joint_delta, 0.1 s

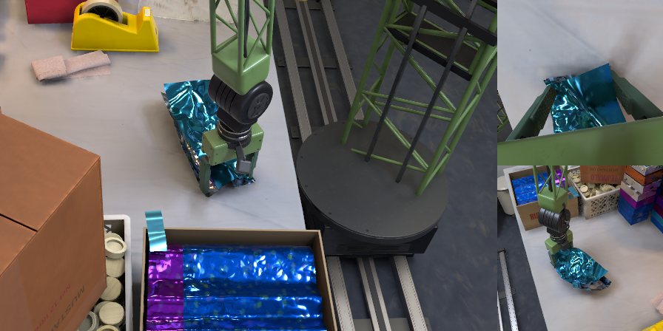R joints 4 74 115 0 -8 105, 713 -48 763, 0 0 -100, 94 -34 0, 92. Torso joints 938. Base. Camera 1455 486 1821, -56 -37 -74, -65 75 13

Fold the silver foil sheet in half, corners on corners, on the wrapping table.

R501493505501500499500 B500500500
